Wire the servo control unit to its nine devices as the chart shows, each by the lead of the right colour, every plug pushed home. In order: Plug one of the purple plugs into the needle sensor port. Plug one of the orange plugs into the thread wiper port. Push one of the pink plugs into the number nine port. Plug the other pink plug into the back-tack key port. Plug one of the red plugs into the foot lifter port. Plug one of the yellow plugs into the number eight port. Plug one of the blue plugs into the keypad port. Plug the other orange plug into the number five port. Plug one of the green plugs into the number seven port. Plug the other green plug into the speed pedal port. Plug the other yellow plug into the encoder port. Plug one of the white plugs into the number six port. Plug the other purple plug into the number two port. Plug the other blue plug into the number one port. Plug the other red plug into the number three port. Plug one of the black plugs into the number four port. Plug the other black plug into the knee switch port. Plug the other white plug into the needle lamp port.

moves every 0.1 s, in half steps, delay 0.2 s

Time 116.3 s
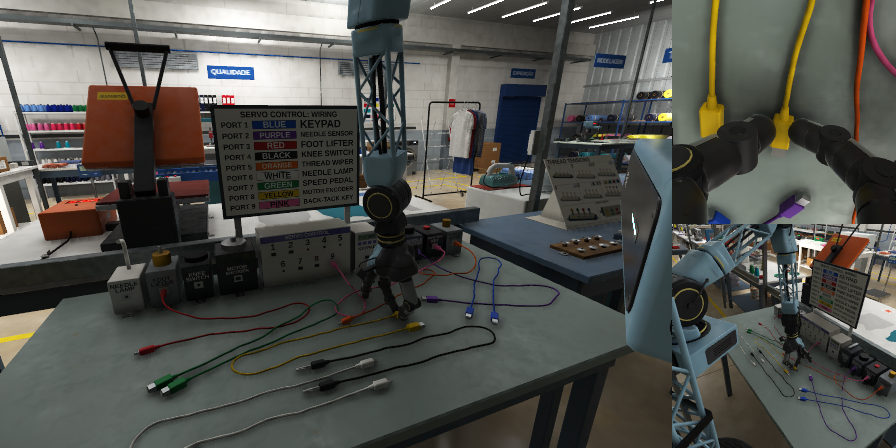C517 R539605418514599507455500590009t500482675i530601673m500513676r470600674e522422393

R493430507500484500500
R485412510500468500500i500497501r500499500
R478402515500456500500
R470404520500448498500e561418470
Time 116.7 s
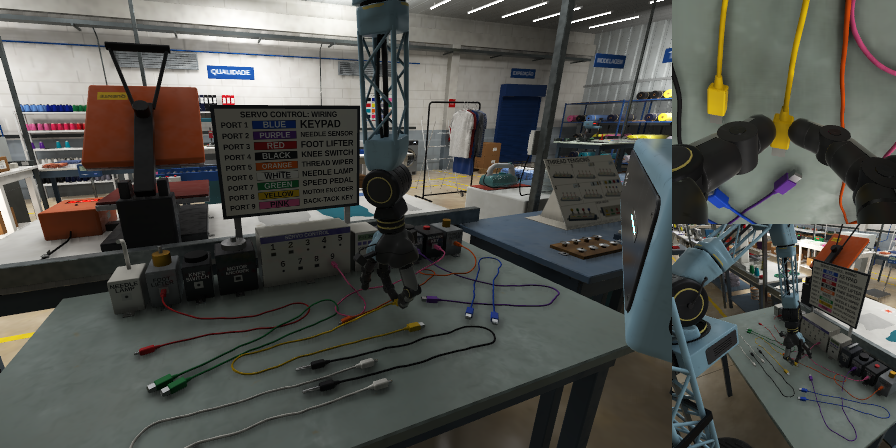C517 R537594419514599509449499586009t500481675i530596676m500513676r470595676e528409388

R463418529500444498500
R453442540502444500500
R441468548502444500500
R435496548500444500500
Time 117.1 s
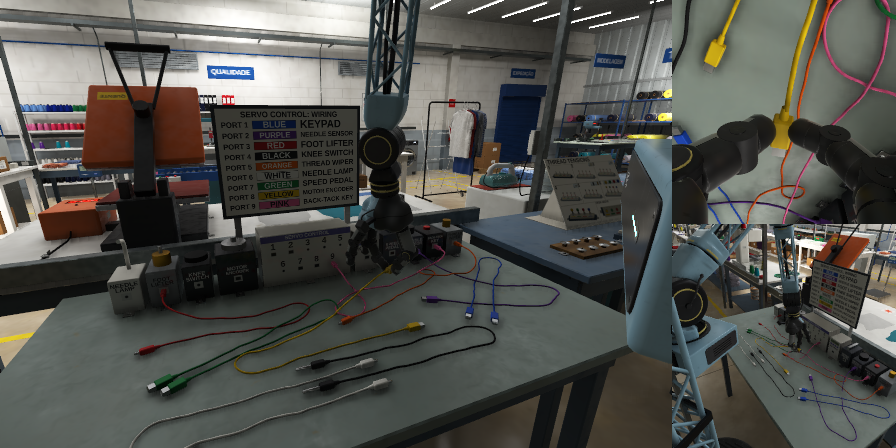C517 R532577423510599513423500564009t500482675i530594676m500513676r470594676e537397383

R436514550500444500500
R438526550502444502500
R436530550502444502500
R435536548502444502500
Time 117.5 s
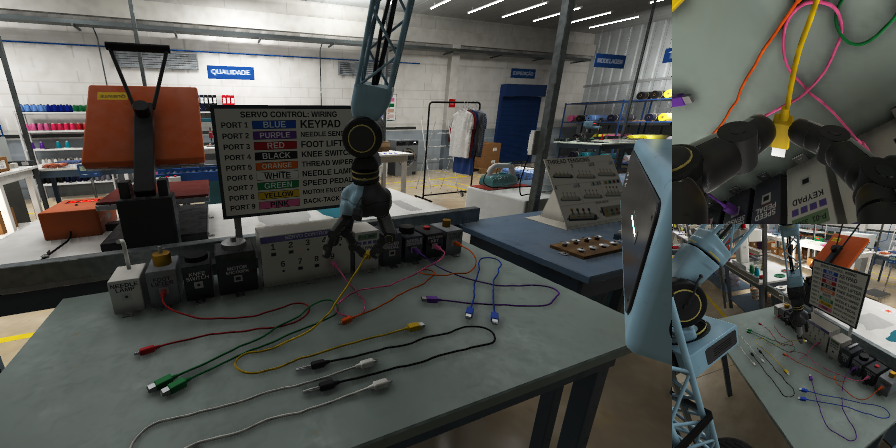C517 R519574433504599516404500528009t500481675i530594676m500513676r470595676e543398388

R438542554502444502500
R438552554502444502500
R438560552500448502500
R445564547500458504500
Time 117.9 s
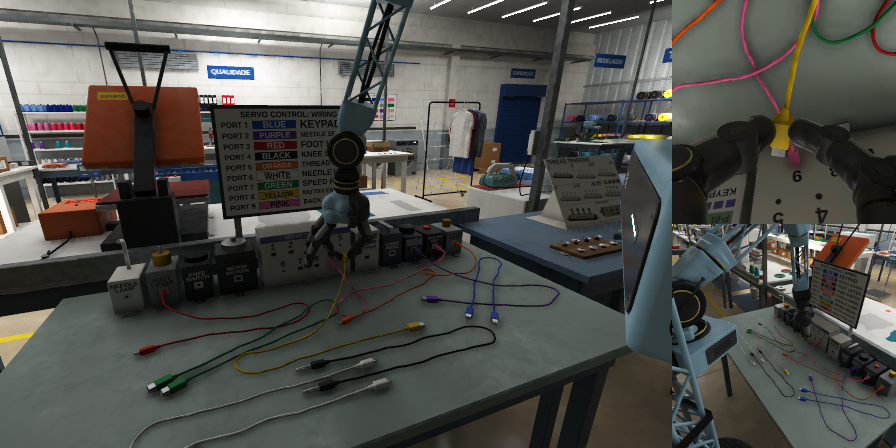C517 R504583445496598517402499482009t500481675i530594676m500513676r470595676e548413403

R459558543500470504500
R470542538502484502500e510562535
R480524531e507540521
R490510517e501518508
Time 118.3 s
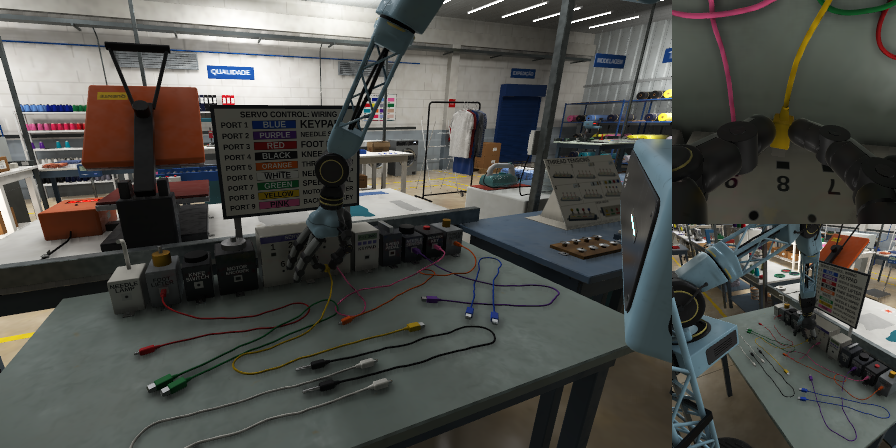C517 R493595455491598515410498456008t500481675i530594676m500513676r470595676e552429414

Re498504500
R500500500500500502500
hold
hold
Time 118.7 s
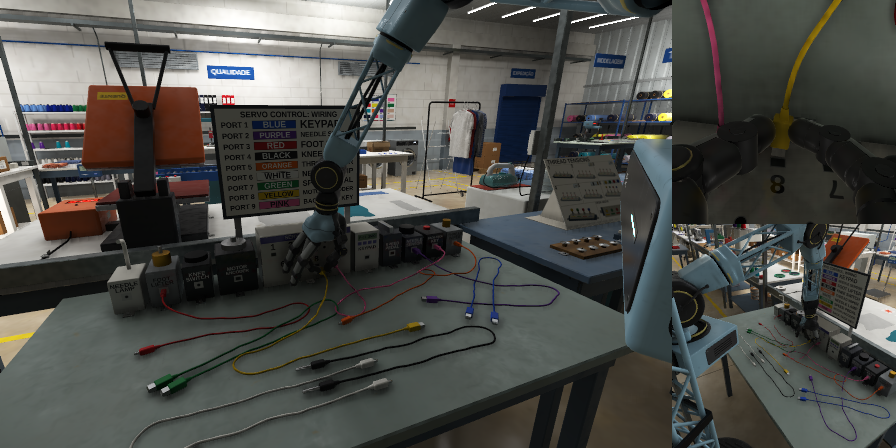C517 R491597458491598515410498455008t500481675i530594676m500513676r470595676e553432415

R500500498
Ri500508496r500508497
Ri500516491r500516491
Ri500516491r500516491
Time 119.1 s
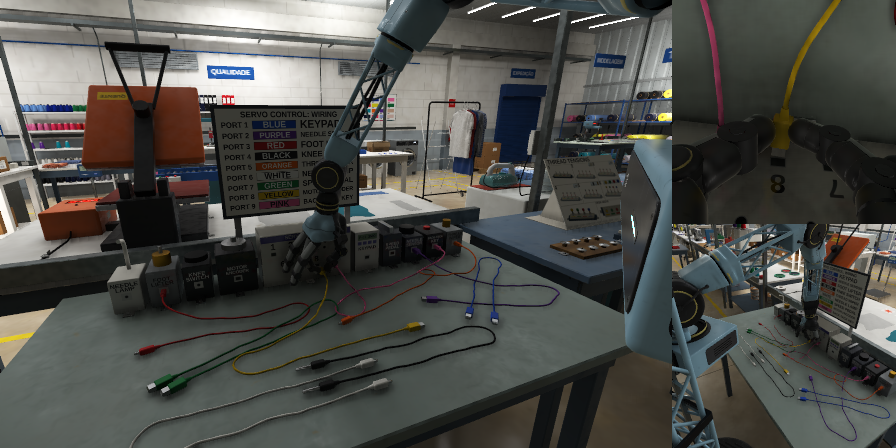C517 R491597458490598515411498455008t500481675i530594676m500513676r470595676e553432415

R500500500i500516490r500516490
Ri500515489r500515489
Ri500513490r500514489
Ri500510492
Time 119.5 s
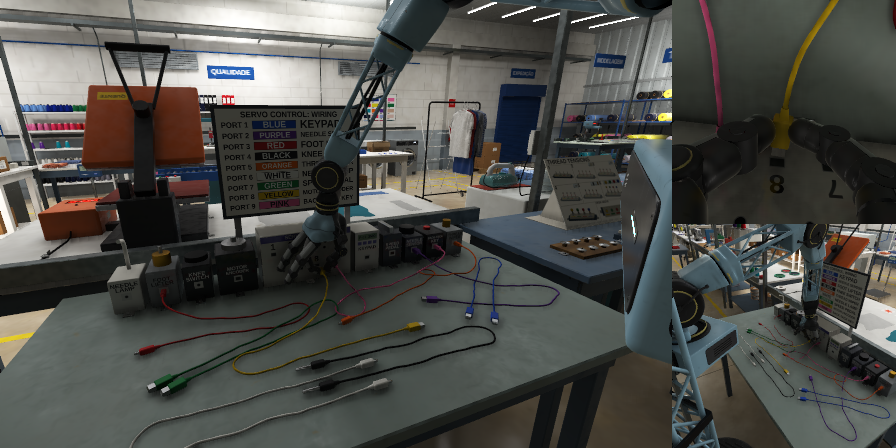C517 R491597458490598515411498455008t500481675i530611667m500513676r470612667e553432415

hold
hold
hold
R498500502501500496500
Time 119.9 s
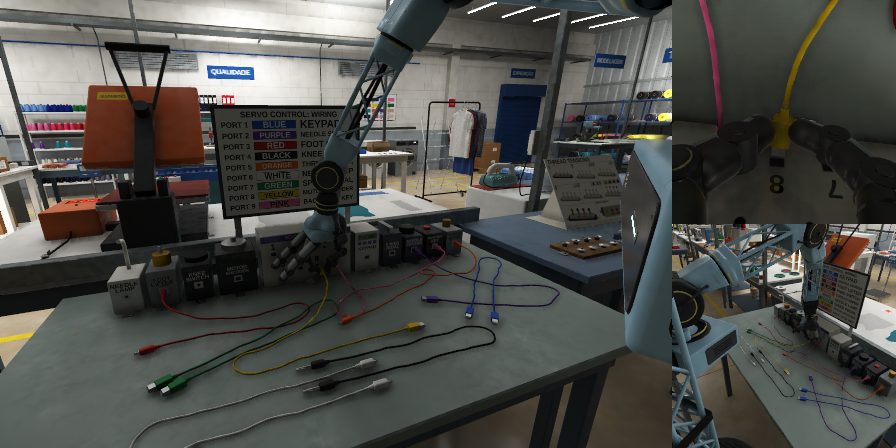C517 R491597458490598515411498455008t500481675i530626656m500513676r470626655e553432415

R495500505505500491500
R491500507507502489500
R491498511507502489500
R494498515
R494500515
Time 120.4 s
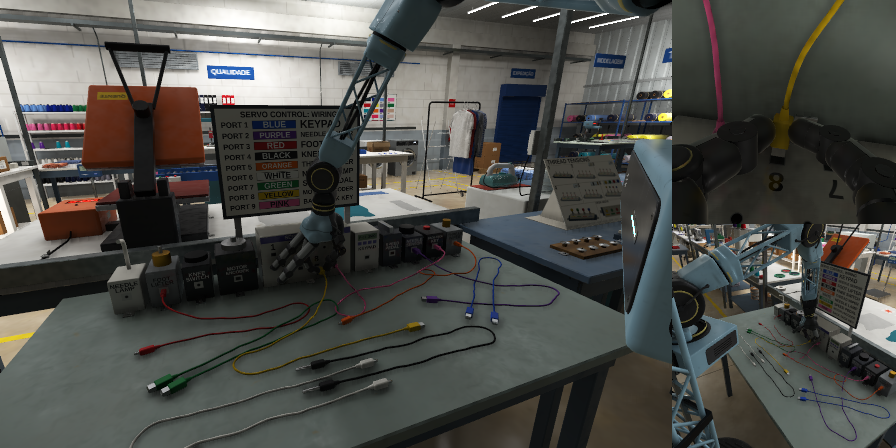C517 R490597460496598519410504456008t500481675i530626656m500513676r470626655e546432413

R497500512
hold
hold
hold
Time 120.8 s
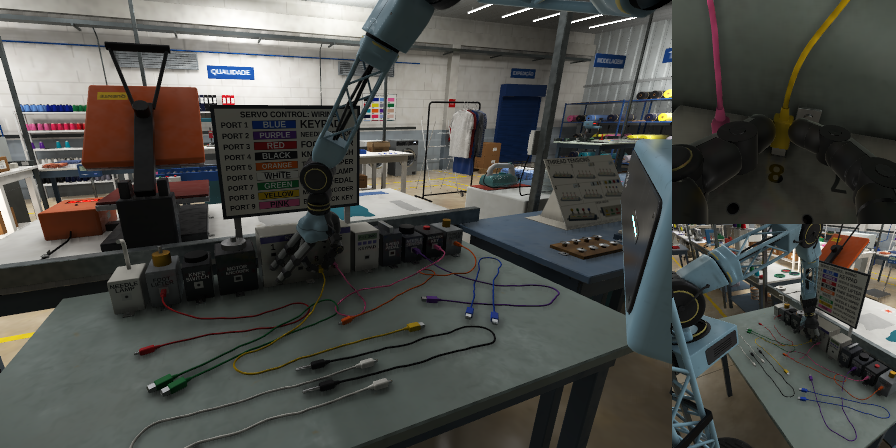C517 R490597461498598519410507456009t500482675i530626656m500513676r470626655e546433413

R497500506502498500500
R495500511502496500500
R494500517500492500500
R494500519500490500500
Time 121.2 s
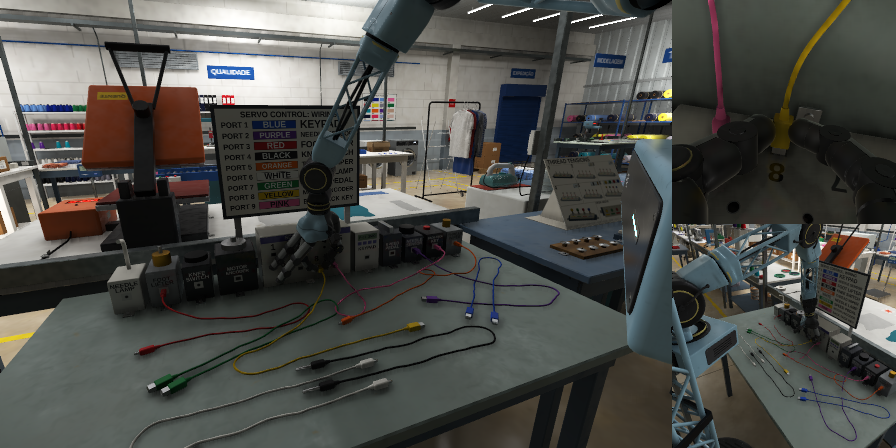C517 R489597462498598520411507456009t500481675i530626656m500513676r470626655e545433413

R493500521500490502500
R490500519
hold
hold
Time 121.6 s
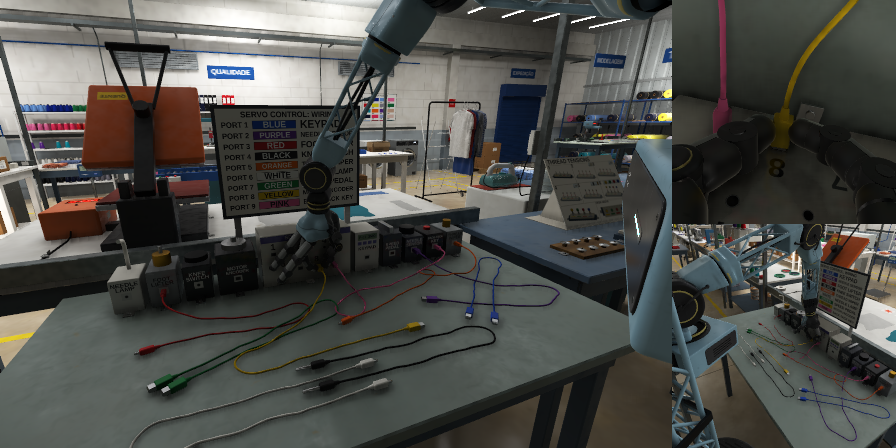C517 R489597464497598519413507450009t500482675i530626656m500513676r470626655e548435415

R498498502t500513495m500480491
R503492494t500499500m500499500
R507478479502496500500m500501500
R513464462500492500500
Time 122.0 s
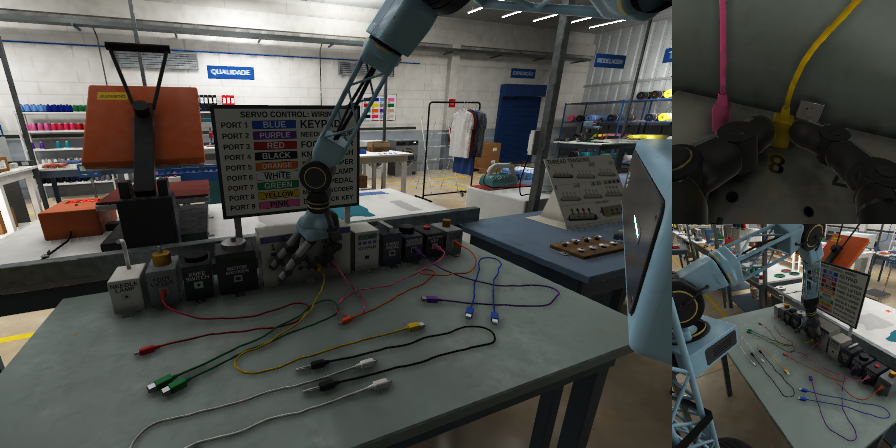C517 R489597464497598519413507450009t500481675i530626656m500514677r470626655e548434414

R523462439500482500500t500499500
R531468424500470500500t500495501m500506501r500499501
R537474405498456500500i500499501m500507501
R541474392498446500500e514436468
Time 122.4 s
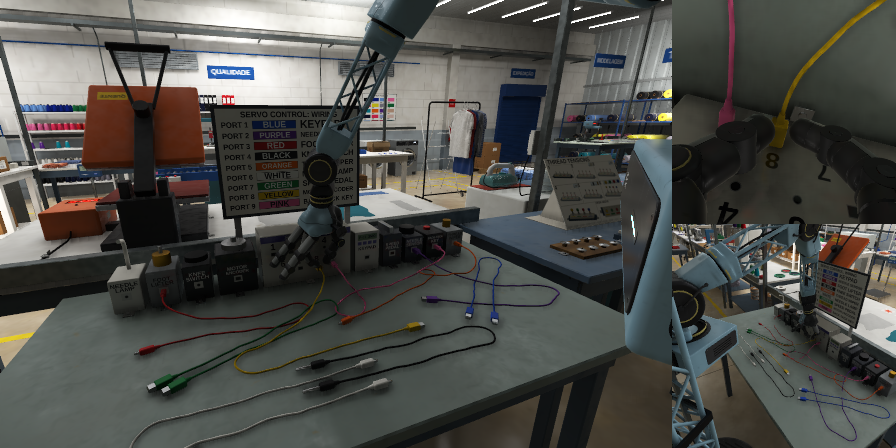C517 R492590454495598519418507443011t500480675i530626656m500515677r470626655e548422409

R547478387498440500500m500504501r500499501e512438466
R547480391498436498500e506444465
R549484407498440498500t500499500
R553488425496446499500e529468488
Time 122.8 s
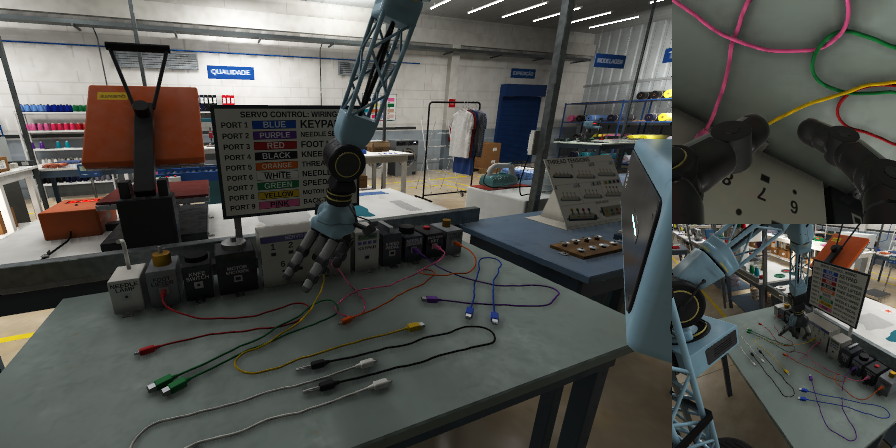C517 R500585436488598516442506419021t500477676i530625657m500521678r470625656e549411402

R566492444498446498500e558480511
R588496461498442498500e560484513
R606500475498434498500e536480500
R612502492496432499500e509484489
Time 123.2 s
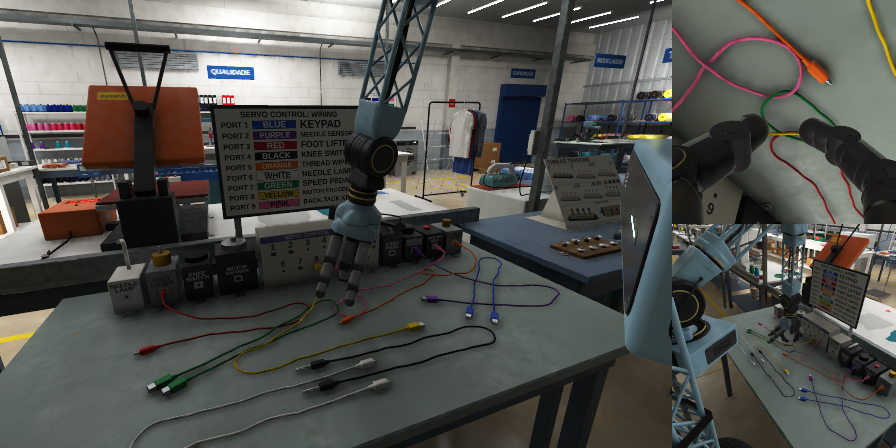C517 R510582420484598510478506403023t500476676i530625657m500522678r470625657e552403398

R612504510498432498500e497490490
R619504516498428496500e506496499
R615502520498432496500e517502508
R611502521498434496500
